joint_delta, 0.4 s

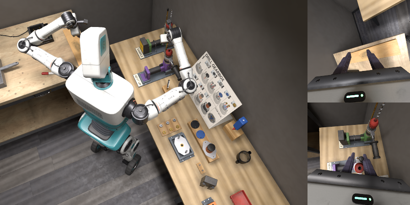R joints 89 27 -63 81 -100 88 10, 607 -82 265, 36 32 -88, 66 -75 -1, 32. L joints 108 94 -80 128 -98 102 -15, 372 461 249, 36 25 -90, -63 -64 -43, 62. Torso joints 395. Base. Camera -346 -517 1506, 39 20 -90, 53 -85 4

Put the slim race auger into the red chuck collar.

R551546538547553570518503 L500500500500500501501500
